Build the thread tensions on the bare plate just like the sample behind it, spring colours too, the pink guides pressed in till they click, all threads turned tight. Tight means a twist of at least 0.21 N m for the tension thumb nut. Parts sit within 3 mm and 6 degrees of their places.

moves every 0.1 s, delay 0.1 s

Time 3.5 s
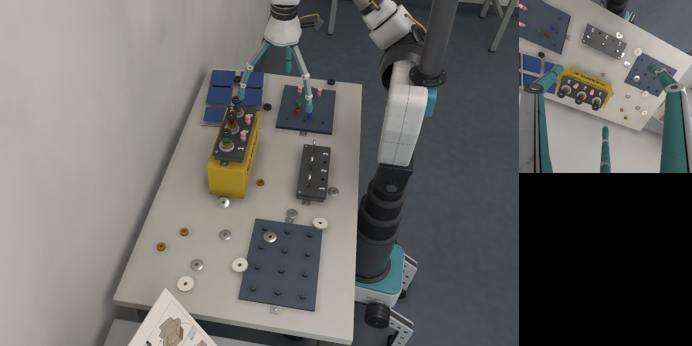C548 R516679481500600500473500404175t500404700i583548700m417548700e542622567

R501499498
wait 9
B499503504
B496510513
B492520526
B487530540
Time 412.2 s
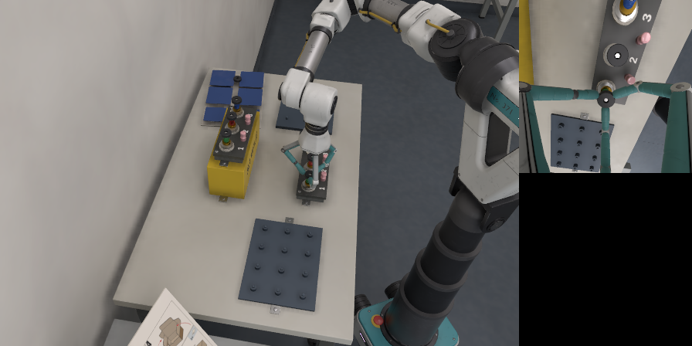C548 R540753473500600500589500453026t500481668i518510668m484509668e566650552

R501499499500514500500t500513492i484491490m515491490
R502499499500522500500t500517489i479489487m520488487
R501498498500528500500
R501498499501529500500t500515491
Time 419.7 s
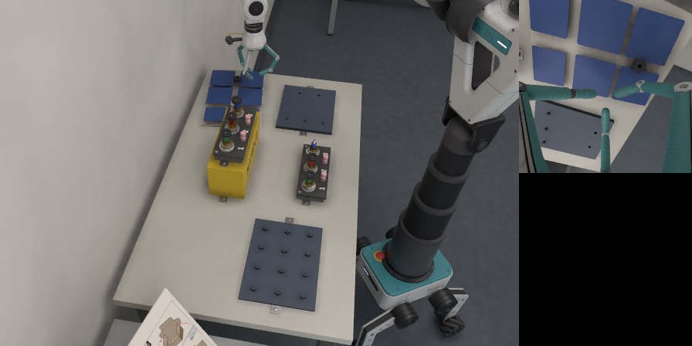C548 R496753593501600499516501599034t500477667i520512667m480512668e576651615

R466519533501453501500
R479517521501469501500
R490512511501483501500
hold
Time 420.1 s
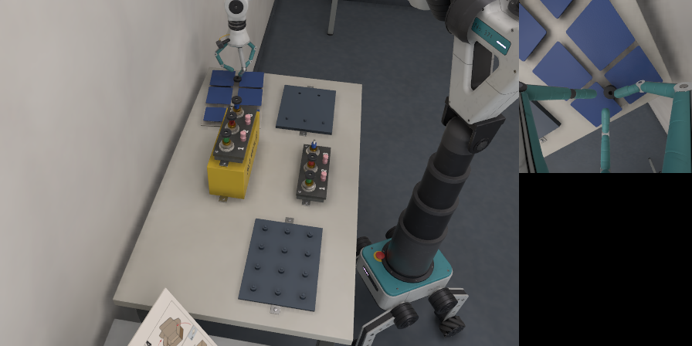C548 R484759604501600499465501594034t500477667i520512667m480512668e569657610

hold
hold
hold
R502504500e496502495
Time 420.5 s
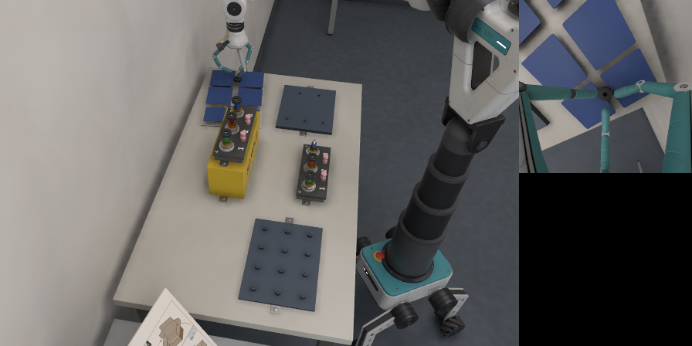C548 R484760605500600500463500593034t500477667i520512667m480512668e569657610

R502510500
R502516500
R502517499
R502515499
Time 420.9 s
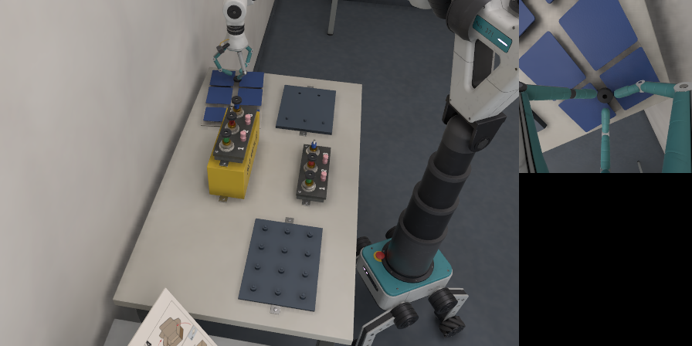C548 R484764605500600500463500593034t500477667i520512667m480512668e568658608

R502511499
hold
R501502499
hold
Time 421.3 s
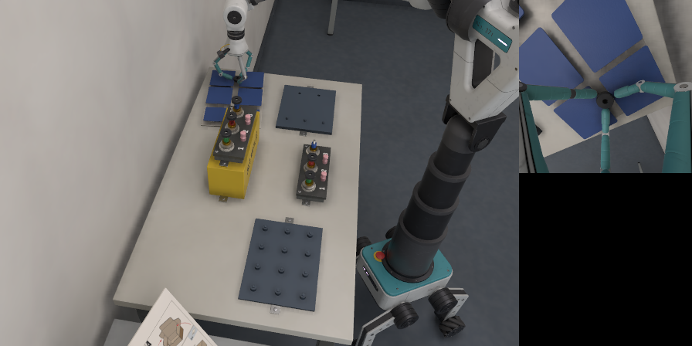C548 R484767605500600500463500593034t500477667i520512667m480512668e568659608

hold
hold
hold
hold
R502497499
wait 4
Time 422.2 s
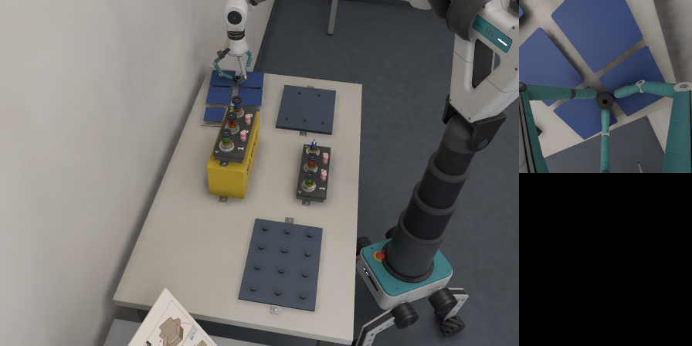C548 R484767605500600500463500593034t500477667i520512667m480512668e568659608

Rt500505500i496498500m504497500
hold
Rt500505500i496498500m504497500
Rt500499500i496497500m500500499
Rt500502498i498498498m503498498
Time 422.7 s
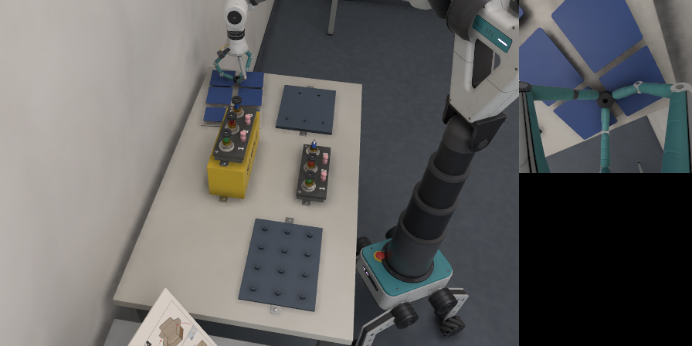C548 R484767605500600500463500593026t500480668i516509668m482510668e568659608

Rt500505497i495497497m506497497
Ri496498497
hold
R502494499m505496498
R502487498500499500500
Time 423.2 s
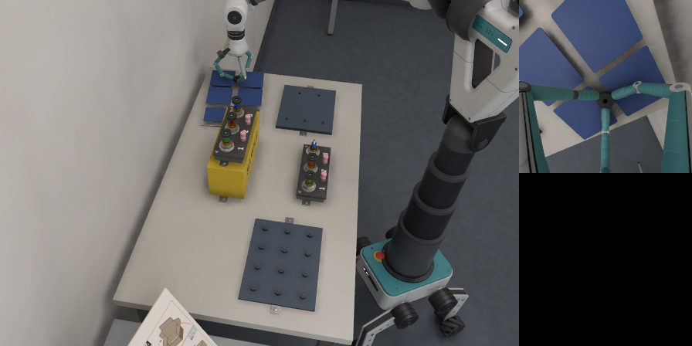C548 R484767605500600500463500593024t500482667i516509667m484510667e568659608

R506479492500494500500i495498498
R513474481500486500500
R523473466500476500500m506496497
R532476454500467500500
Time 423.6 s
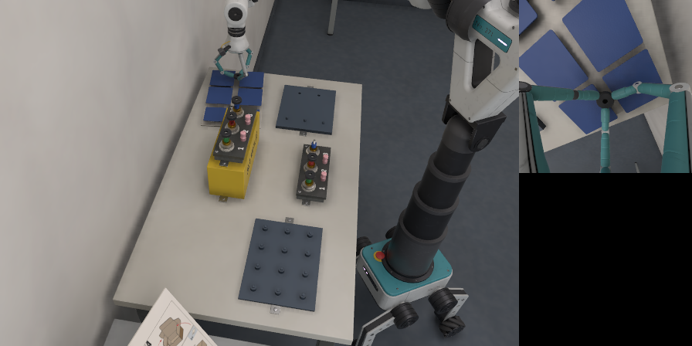C548 R487761601500600500453500588024t500482667i516509667m483509667e571655611

R537478445500461500500
R540481441500458500500t500505498i495497497m507496496
R541482440500457499500i494497497m508495496
R541483440500457499500
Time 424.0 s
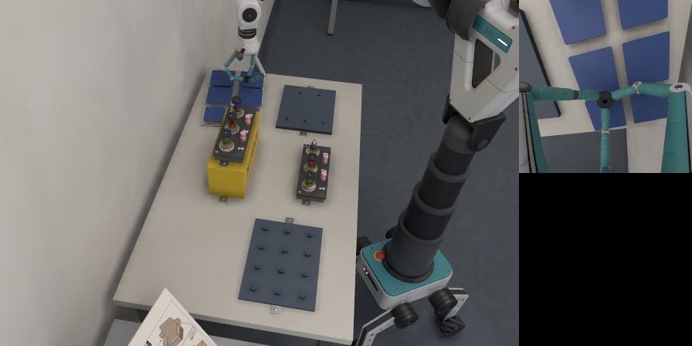C548 R497755585499600501423499564024t500482667i516509667m483509667e576650615

R541483439499456499500
R541484439499456499500
R541485439499456499500
R541487438500456499500
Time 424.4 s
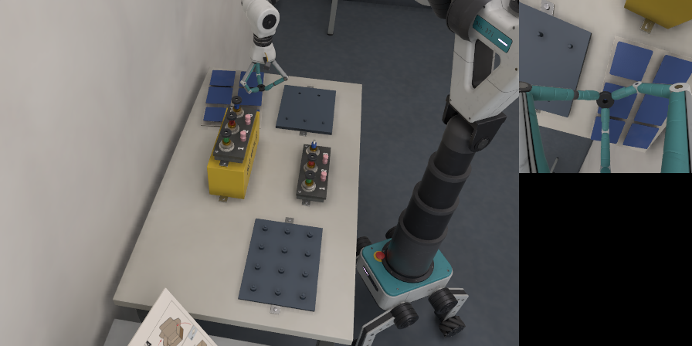C548 R509750566499600500402499521024t500482667i516509667m484509667e578648616

R541488439500456499500
R541490439500456499500
R541491439500456499500
R542492438500455500500e481511486
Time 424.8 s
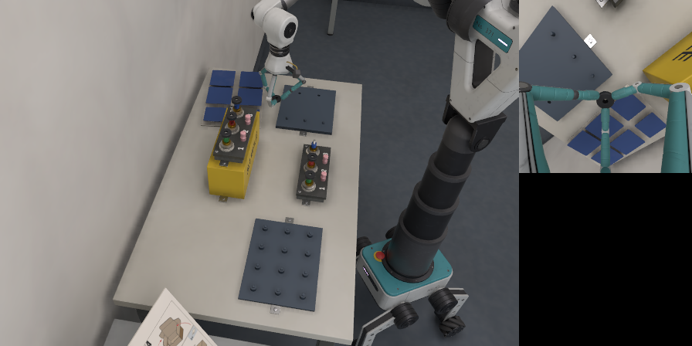C548 R522747547500600500404500473024t500482667i516509667m484509667e574651614

R541492438500455500500
R542493438500455500500
R541494439500456499500
R541496439500456499500
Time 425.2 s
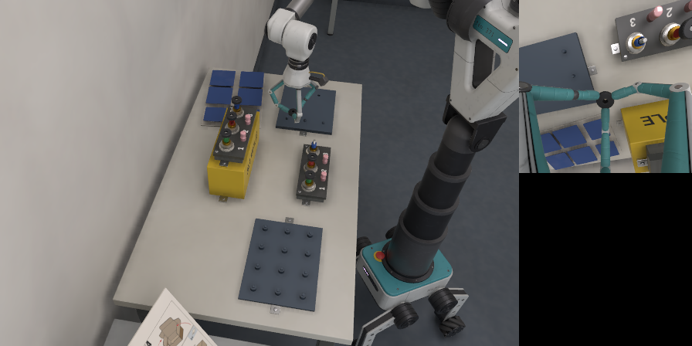C548 R534745527500600500428500430024t500482667i516509667m484509667e565656607

R536500446500461499500
R529507457499470499500e475507474
R519510472500480500500e479493481
Re487488490
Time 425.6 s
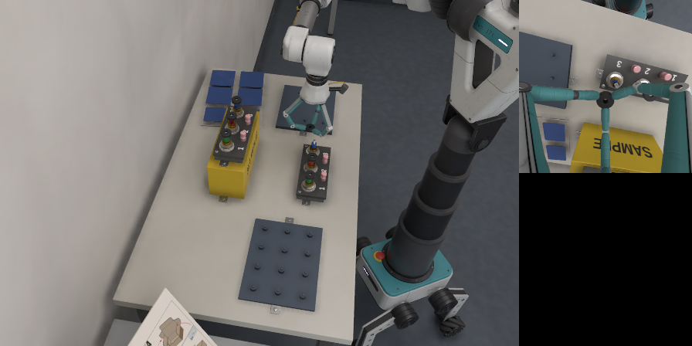C548 R545747510500600500464500407024t500482667i516509667m484509667e556661597

hold
hold
hold
R502499499
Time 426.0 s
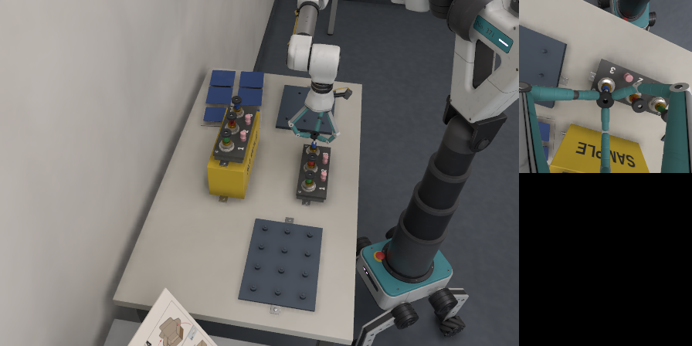C548 R546748509500600500468500405024t500482667i516509667m484509667e554659595

R502500499
R503504499
R503508499
R503511499
R502512499500503500500
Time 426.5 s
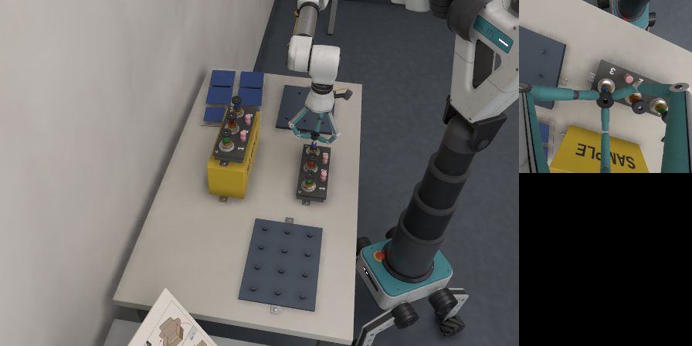C548 R547749509500600500468500405024t500482667i516509667m484509667e554660595

R501508499500522500500
R501504499500543500500
R501501500500560500500
R501501500500568500500
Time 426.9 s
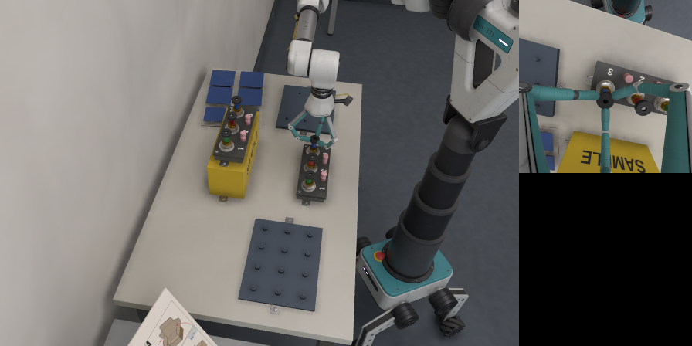C548 R547752508500600500438500422024t500482667i516509667m484510667e555662595

R501501500500572500500
R501501500500573500500e505504504
R501501500500573500500
R501501500500572500500
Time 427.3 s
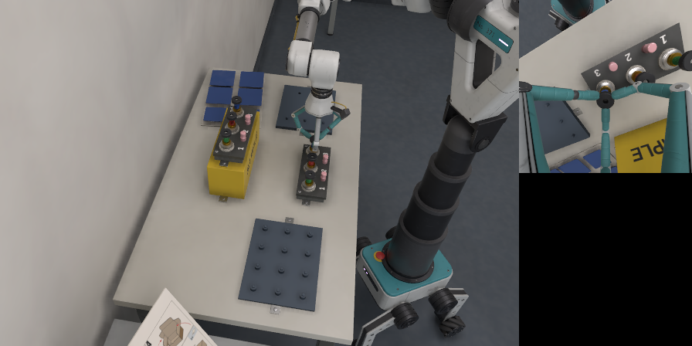C548 R547752508500600500401500488024t500482667i516509666m484510667e555664595

R501501500500572500500
R501501500500573500500
R502501500500573500500
R502501500500573500500e504503502
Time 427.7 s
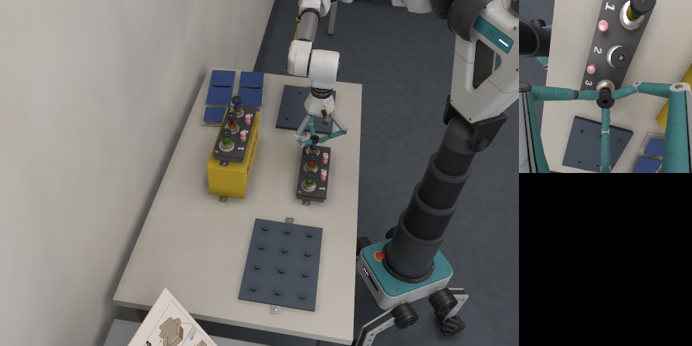C548 R547752508500600500416500554024t500482667i516509666m484510667e557666595

R502501500500573500500
R502501500500573500500
R502501500500572500500
R502501500500572500500i492498497m507494497
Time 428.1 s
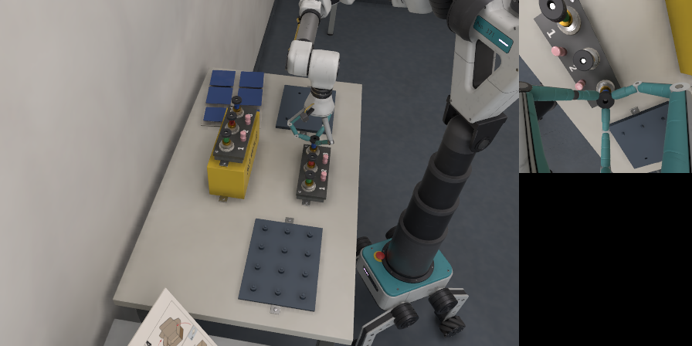C548 R546752508500600500489500599024t500482667i517509666m484510666e557667596

R502501500501572500500
R502501500501573500500
R502501499500573500500
R502501499500573500500
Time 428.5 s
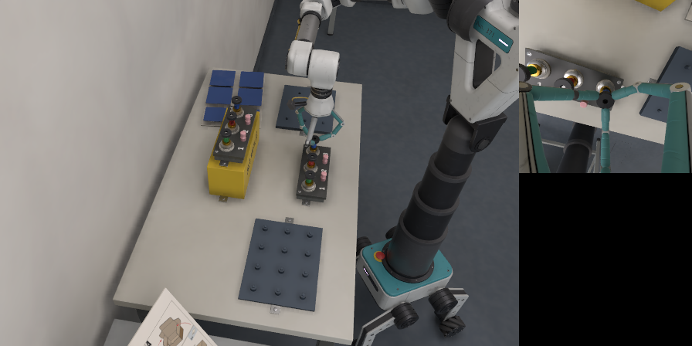C548 R546752508500600500554500584024t500482667i516509666m484509666e559670596

R502501499500572500500
R502501499500572500500e504504501
R502501499500573500500
R502501499501573500500
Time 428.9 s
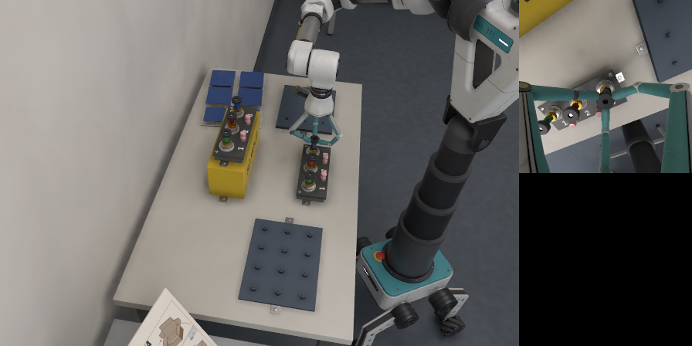C548 R546752509500600500599500511024t500482667i516509666m484509667e560672596

R502501499501573500500
R502501499501572500500
R501501499500572500500
R501501499500572500500
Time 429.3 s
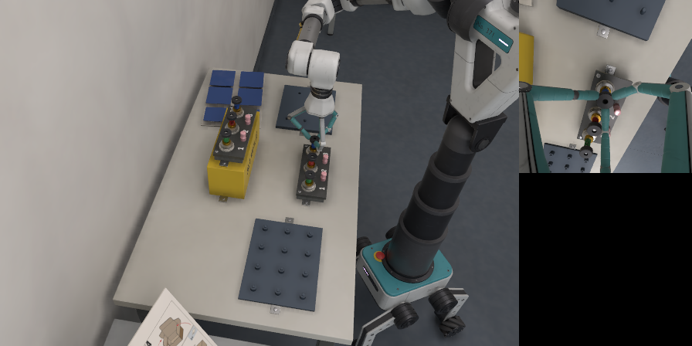C548 R547752509500600500578500437024t500482667i516509666m484509667e561675596

R501501499500573500500
R501501499500569500500
R501501499500551500500
hold
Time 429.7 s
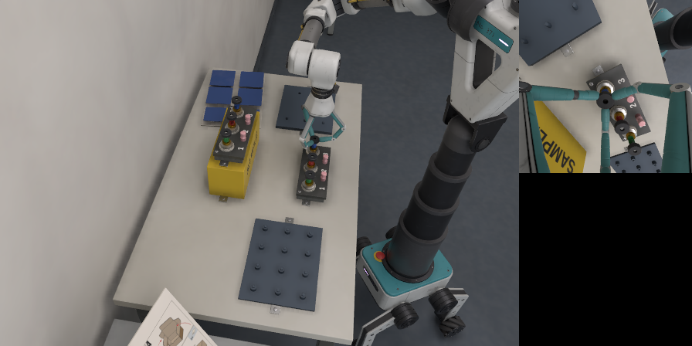C548 R547752508500600499516500401024t500482667i516509666m484509667e563678596

hold
R501500499501504500500
hold
hold
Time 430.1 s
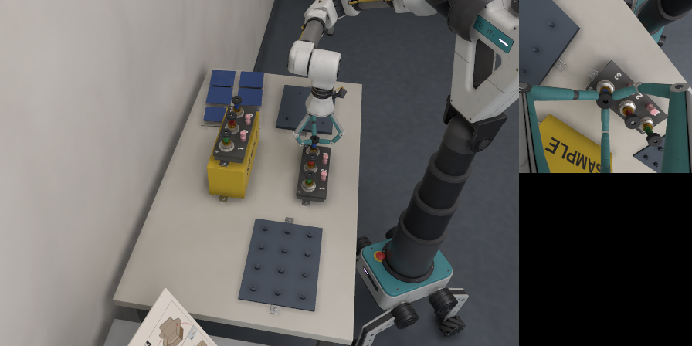C548 R547752508500600500505500400024t500482667i516509666m484509667e563679595

hold
R501501499500499500500t500503499i496499499m504497499
R501501499500498500500t500500499i499500500m501500500
R501501499500497500500t500499500i501500500m499500500
R501500499500492500500t500498500i502501500m499501500
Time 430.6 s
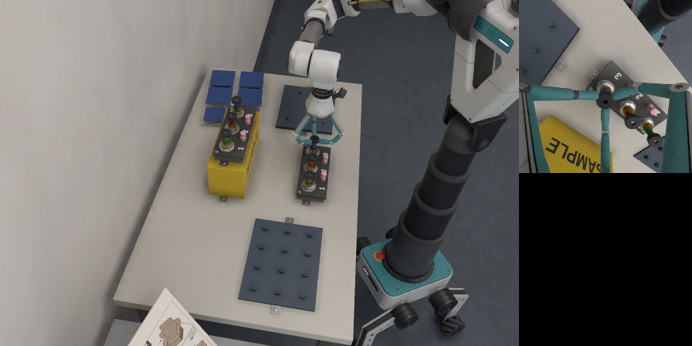C548 R547752508500600500507500400026t500481666i516510666m483509667e563679595

R500500499500474500500t500498500i502501500m498501500e498491504
R501499499500454500500t500497500i502502500m498502500
R501498500500437500500m498501500
R501498500500430500500i501501500
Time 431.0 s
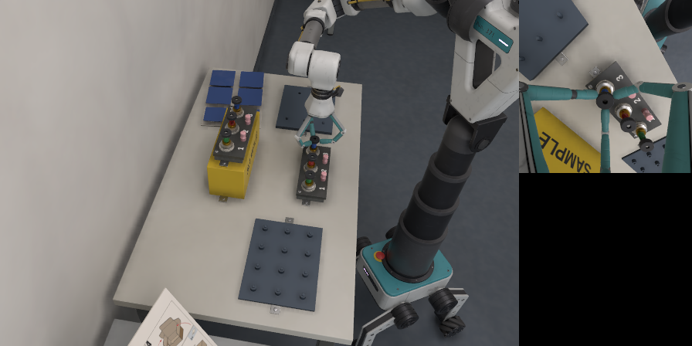C548 R547752508500600500544500410032t500478666i519511666m480511667e562677595

R501498499500427500500t500499500i501500500
R501498499500427500500t500499501i501500501m499501501
R502498499500426500500i501500501
R501498500500426500500
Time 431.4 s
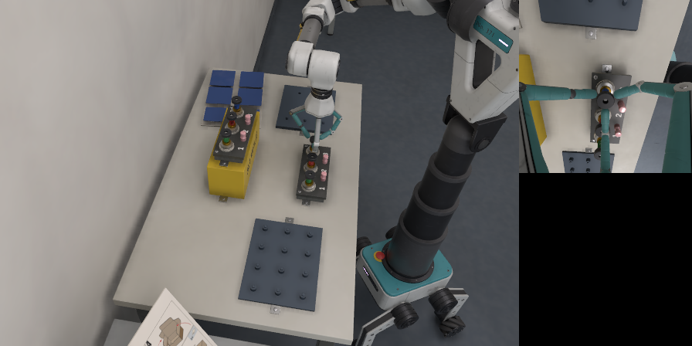C548 R547752508500600500592500460034t500477667i520511667m480511667e560674595

R502499500500426500500
R501499499500426501500e497488503
R501499499500426500500
R501499499500426500500
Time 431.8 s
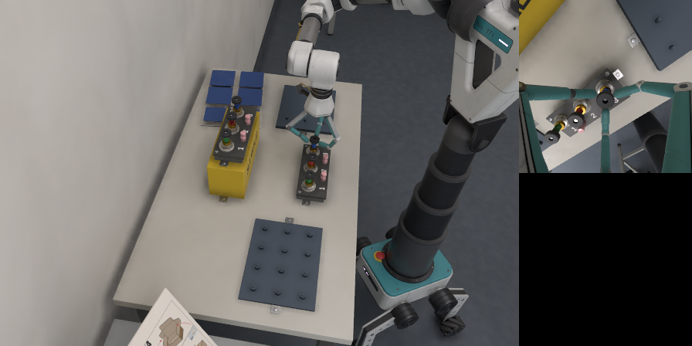C548 R547752508500600500592500539034t500476667i520512667m479512668e559671595

R501499499500426500500
R502499499500427500500
R502499500500427500500
R502498500500426500500
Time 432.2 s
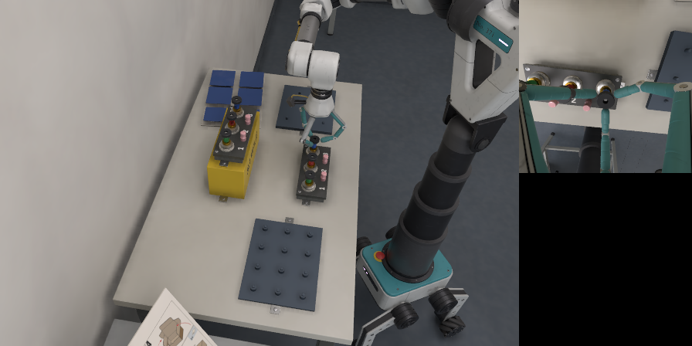C548 R547752508500600500536500593034t500476667i520512667m479512668e558669595

R501499500500426500500
R501499499499426500500
R501499499499426500500e499489504
R501499499500426500500
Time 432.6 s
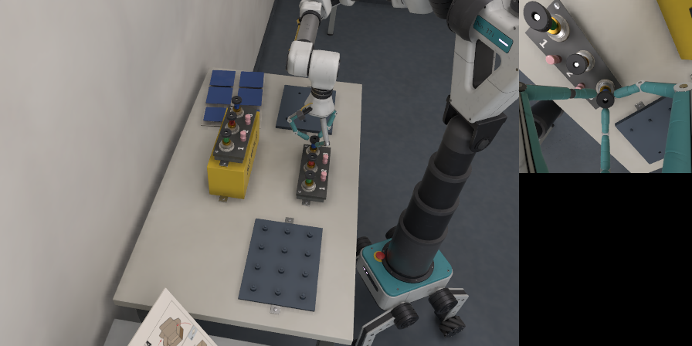C548 R547752508500600500448500586034t500476667i520511667m479512668e557667595

R501498499500426500500
R501499499500426500500
R502499499500426500500
R501499500500426500500
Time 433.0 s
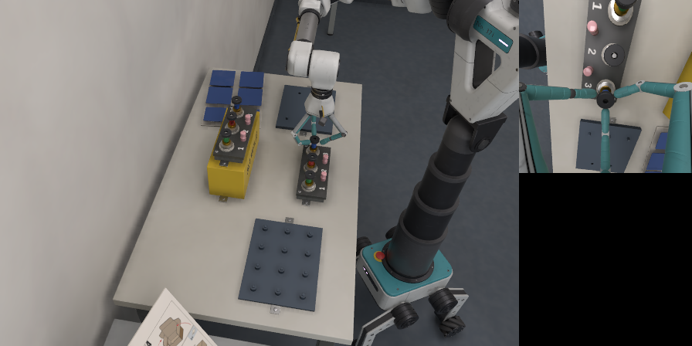C548 R547752508500600500405500531034t500476667i520511667m479512668e556665595

R502499500500426500500
R501499500500427500500e499491502
R501499499500427500500
R501499499500430500500
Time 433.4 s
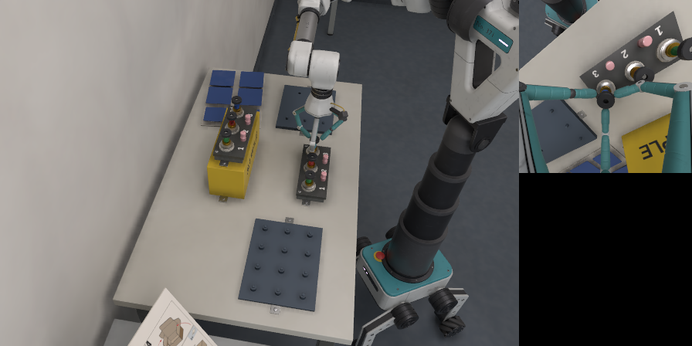C548 R547752508500600500412500453034t500476667i520511667m479512668e555662595

R501499499500448500500
hold
hold
hold
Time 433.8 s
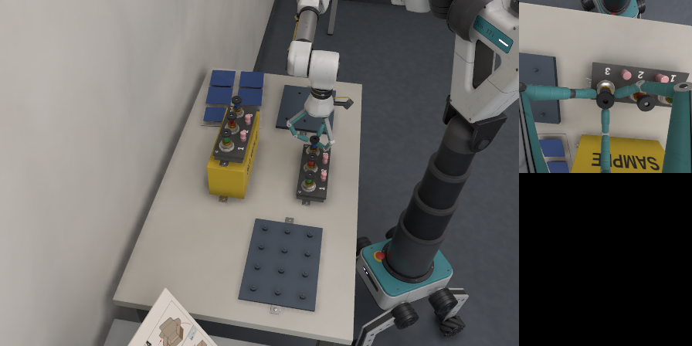C548 R547752508500600500449500414034t500476667i520512667m479512668e554661595

Ri501500500
hold
Rt500505500i496498500m505497500
R501498499500502500500
R501498499500503500500t500505500i496498500m505497500
